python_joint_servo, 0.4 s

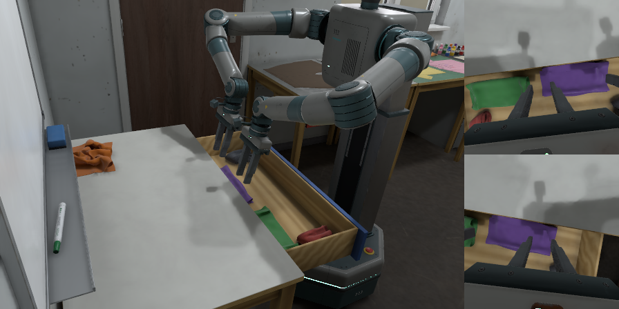R joints 90 25 -122 110 -118 61 96, 574 -107 779, 23 0 -97, 1 -100 0, 49. L joints 82 28 -110 111 59 -70 92, 574 99 782, 24 0 -97, 0 -100 0, 46. Torso joints 704. Base. Camera 1106 1020 1469, -40 -77 -49, -90 44 5
right.servo_j([1.577, 0.437, -2.127, 1.928, -2.053, 1.060, 1.673])
right.gripper.move(0.049)
left.servo_j([1.439, 0.483, -1.928, 1.931, 1.035, -1.222, 1.607])
left.gripper.move(0.046)
torso.move(0.704)
base.move(0.000, 0.000, 0.000)

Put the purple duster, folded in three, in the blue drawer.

right.servo_j([1.510, 0.415, -2.169, 1.706, -1.848, 0.896, 1.219])
right.gripper.move(0.052)
left.servo_j([1.444, 0.484, -1.926, 1.936, 1.040, -1.225, 1.607])
torso.move(0.701)
